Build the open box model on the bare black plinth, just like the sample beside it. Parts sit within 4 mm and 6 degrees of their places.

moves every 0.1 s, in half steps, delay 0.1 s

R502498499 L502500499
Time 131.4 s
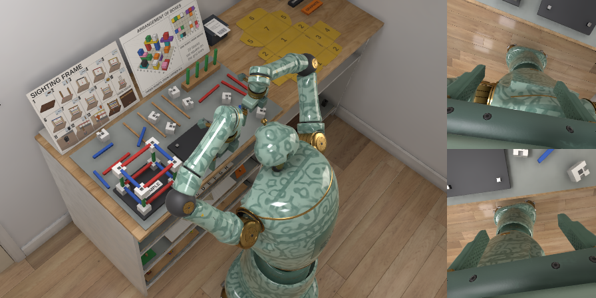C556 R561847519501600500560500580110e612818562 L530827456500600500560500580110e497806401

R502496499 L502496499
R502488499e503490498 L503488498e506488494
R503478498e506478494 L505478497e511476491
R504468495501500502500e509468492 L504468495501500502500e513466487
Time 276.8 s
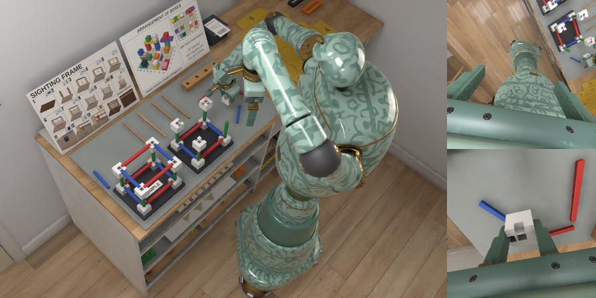C556 R542876562518597518428500570038e580802601 L539737439500600500496500600110e577711385

R500474465500536500500
R499474463499536498500
R499476463499536498500
R500476465500536500500
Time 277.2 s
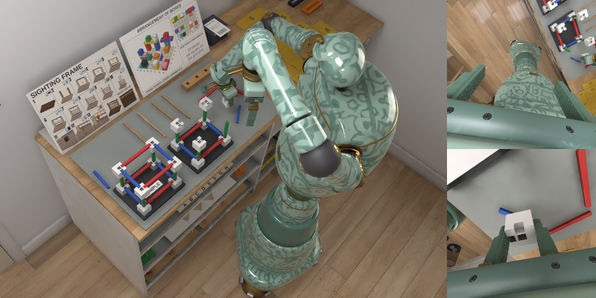C556 R542871554523596513450501587038e576801599 L539737439500600500496500600110e577711385

R500476465500538500500
R499476463500538500500
R499476463500536500500
R499476463500536500500
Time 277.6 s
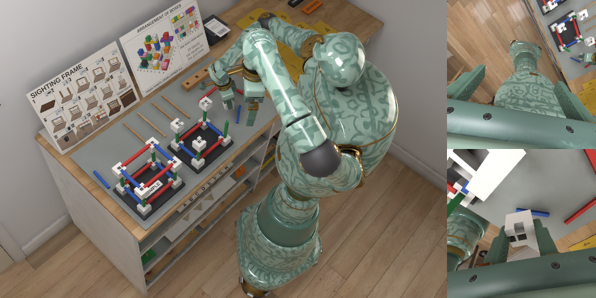C556 R541866546525597506477500597038e573800598 L539737439500600500496500600110e577711385

R497476464500536500500
R497476464500536500500
R500476465497536499500
R500476465497536499500
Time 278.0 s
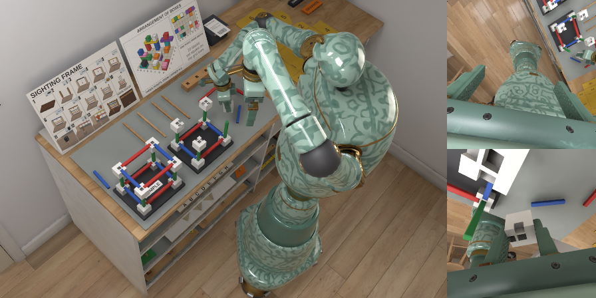C556 R541861539526597499505500600038e570799596 L539738439500600500496500600110e577711385

R497474464500536500500
R497476464500536500500
R496476463500536500500
R497476464500536500500
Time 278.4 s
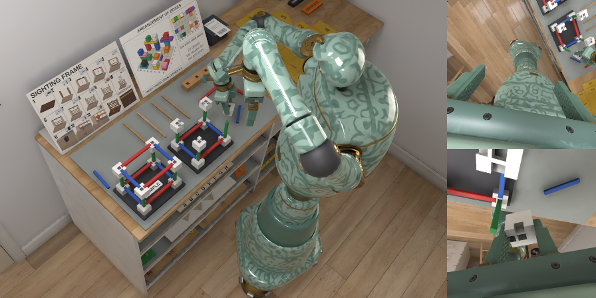C556 R540855531525597492532500595038e567797595 L539738439500600500496500600110e577711384

R497476464500536500500
R498476462500536500500
R499482463500536500500
R498498469498532501500
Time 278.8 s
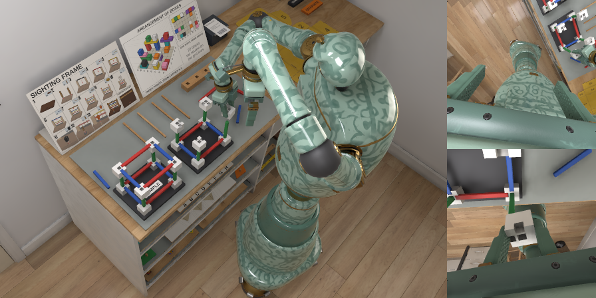C556 R540851522521597486558499582038e563796593 L539737439500600500496500600110e577711385

R497512479498526501500
R500510488
R501504497500504500500
R500500500
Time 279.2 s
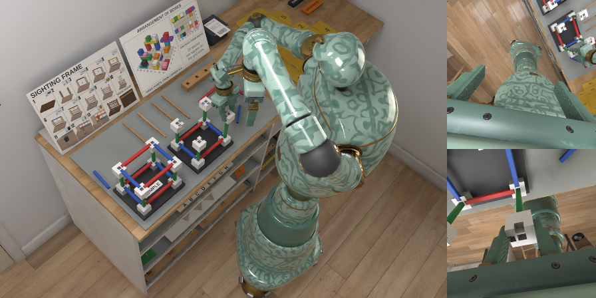C556 R539852519519597483567500574038e563797592 L539737439500600500496500600110e577711384

hold
R500500500
R500508500
R500514500
R500518500
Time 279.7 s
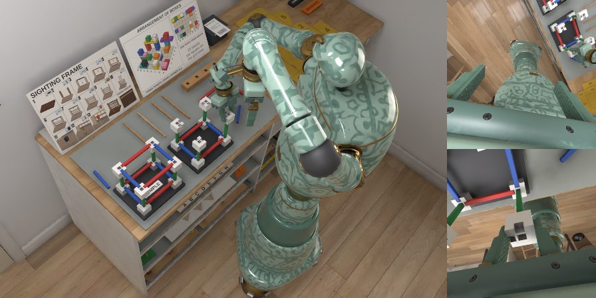C556 R539854519519597483567500574038e563798592 L539737439500600500496500600110e577711384

R503518501
R503516501
R500514500
R500514500
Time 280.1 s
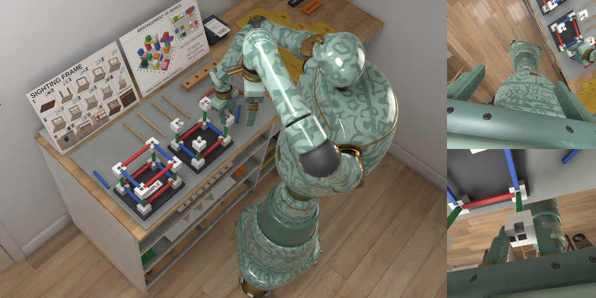C556 R539858519519597483567500574038e564800591 L539737439500600500496500600110e577711384

R500512500e506514499
R500506500
R502502499
hold
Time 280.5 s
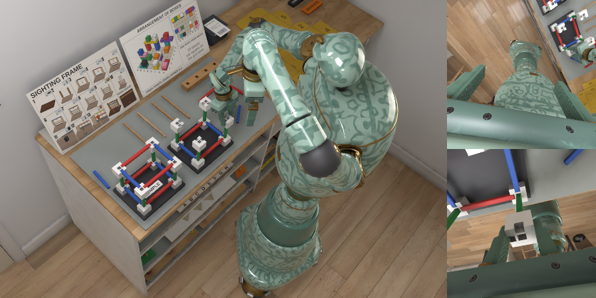C556 R539860519519597483567500574038e564802591 L539737439500600500496500600110e577711384

hold
R500500500500500500516
hold
hold
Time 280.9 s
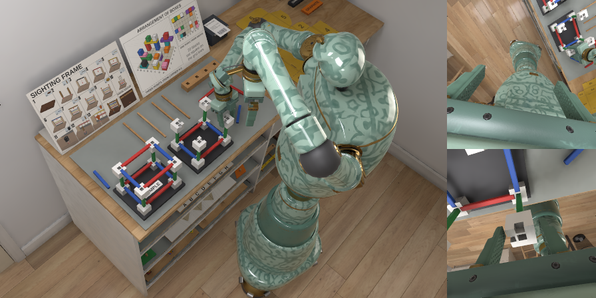C556 R539860519519597483567500574054e564802591 L539738439500600500496500600110e577711384

hold
R500494500
R500476500
R503454505500500500495
R507446526502498503500
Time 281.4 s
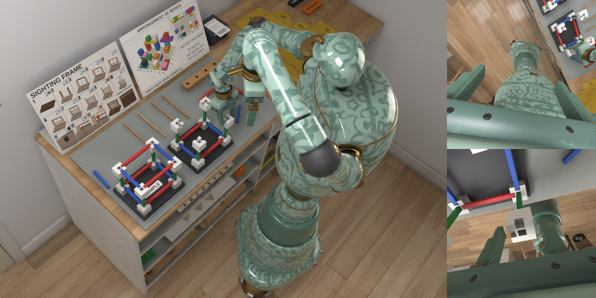C556 R539855520519597483567500574053e564799592 L539738439500600500496500600110e577711384

R510452552503496505491
R515484575505496504500
R516516588506496506494
R517536590506494506500
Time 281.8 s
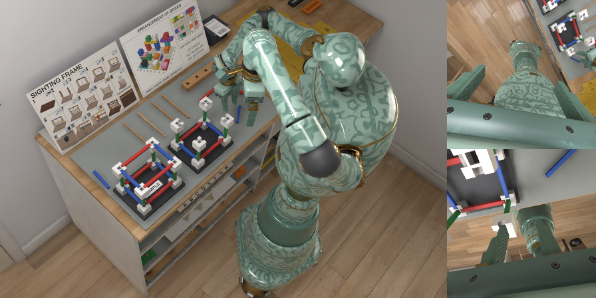C556 R542851535515598486565501576038e574792601 L539737439500600500496500600110e577711384

R517544590506494506494
R515548587506494506500
R517548586506494506500
R517548586506496506500
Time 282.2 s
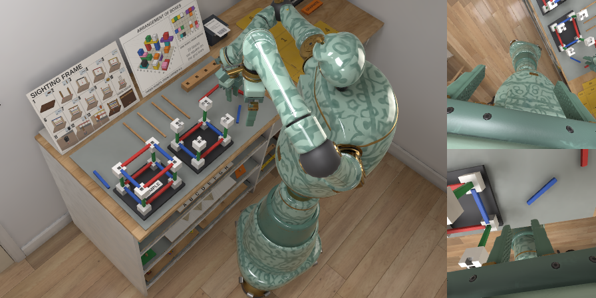C556 R545861554512599491561500579032e588787608 L539737439500600500496500600110e577711384

R517548586504496507500
R517550586504496507500
R517550586507496508500
R514548585507494508500
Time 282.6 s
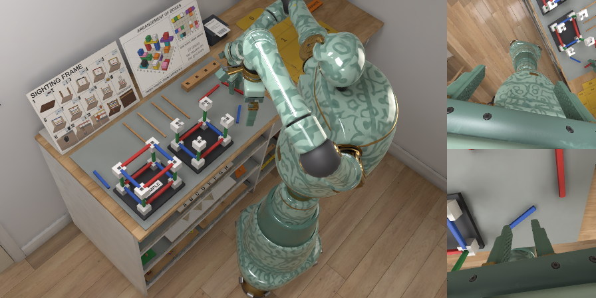C556 R549873574507600494559501581032e597781611 L539737439500600500496500600110e577711384

R516548584506494506500
R517550583506496506500
R514552578504496507500
R510550555503496505500
